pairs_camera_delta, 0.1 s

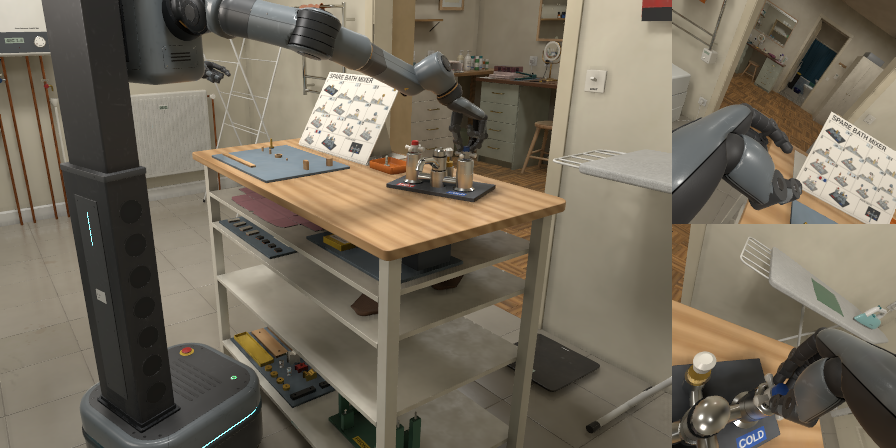R 341 -205 1472, 1 95 32, 98 -6 17, 11, tips 17 31 123, 25 59 125, 6 59 124, -13 40 64. L -419 -544 2074, 83 49 -27, -46 30 -84, 19, tips 17 -22 124, 26 -71 125, 6 -44 75, -13 -40 67. Base. Camera 1288, -1 -94 -34

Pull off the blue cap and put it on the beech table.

R: position x=+0 y=+0 z=+0 grip=-11 thumb thumb_x=+1 thumb_y=+12 thumb_z=-3 index index_x=-1 index_y=-8 index_z=-3 middle middle_x=+0 middle_y=-5 middle_z=-2 ring ring_x=+0 ring_y=+0 ring_z=-3 | L: position x=+0 y=+0 z=+0 grip=-1 thumb thumb_x=+0 thumb_y=+1 thumb_z=+0 index index_x=+0 index_y=-1 index_z=+0 middle middle_x=+0 middle_y=+0 middle_z=+0 ring ring_x=+0 ring_y=+0 ring_z=+0 | base forward=+0 left=+0 turn_left=+0.0
